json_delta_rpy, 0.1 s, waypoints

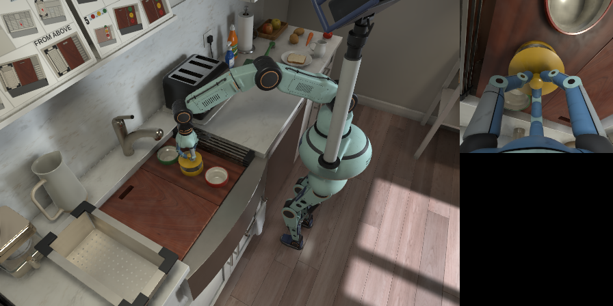R 481 448 310, -1 0 -100, -1 100 0, 15, tips 0 -15 146, 13 8 146, -14 9 145. Base. Camera -139 1147 1299, 35 -59 -73, -87 -50 -1

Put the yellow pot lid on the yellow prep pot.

{"arm": {"position": {"x": -0.8, "y": -1.4, "z": -19.5}, "rotation": {"roll": 0.0, "pitch": -0.2, "yaw": -0.3}, "thumb": {"thumb_x": 0.0, "thumb_y": 24.2, "thumb_z": -14.2}, "index": {"index_x": -29.9, "index_y": -17.7, "index_z": -23.9}, "middle": {"middle_x": 29.5, "middle_y": -18.0, "middle_z": -22.7}}, "base": {"forward": 0.0, "left": -0.6, "turn_left": 0.0}}
